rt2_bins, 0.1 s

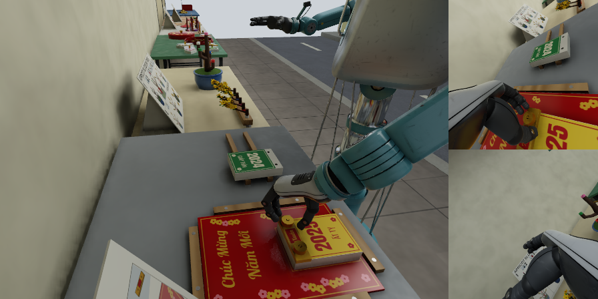R 464 -95 340, 7 100 3, 100 -7 1, 96, tips 15 -12 123, 21 106 124, 4 106 125. L 64 569 58, -1 0 -100, -100 -3 1, 35, tips 15 -22 124, 24 -72 125, 6 -72 125. Base. Camera -23 948 459, 46 -71 -54, -84 -55 0

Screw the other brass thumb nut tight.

0 128 128 128 128 128 128 0 128 128 128 128 128 128 128 128 128 127 128 128 127 129 151 161 128 128 128 128 128 128 128 128 128 128 128 128
